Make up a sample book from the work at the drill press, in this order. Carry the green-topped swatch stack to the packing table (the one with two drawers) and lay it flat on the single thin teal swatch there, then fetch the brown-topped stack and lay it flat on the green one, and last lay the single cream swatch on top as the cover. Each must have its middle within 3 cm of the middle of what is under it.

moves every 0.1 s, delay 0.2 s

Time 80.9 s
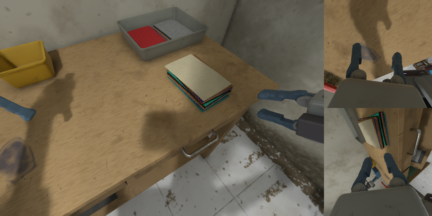C555 R548559290448552568527585455028e610558214 L421561286504599515597500475072e432529215 E497554

done
